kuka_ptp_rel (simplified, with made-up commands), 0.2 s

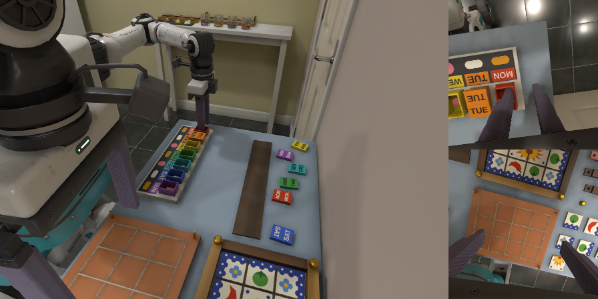R joints 122 52 -83 119 -55 108 -107, 318 -209 224, 0 0 -100, 0 -100 0, 128. L joints 84 88 -79 130 -87 94 36, 314 364 32, 0 0 -100, 11 99 0, 32. Torso joints 244. Base. Camera 474 -357 504, -9 78 -62, 99 14 3

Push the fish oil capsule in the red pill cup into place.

L: PTP_REL {A1 -0.05, A2 -0.65, A3 0.09, A4 0.40, A5 0.00, A6 0.06, A7 1.05}
L: GRIP(32.4)
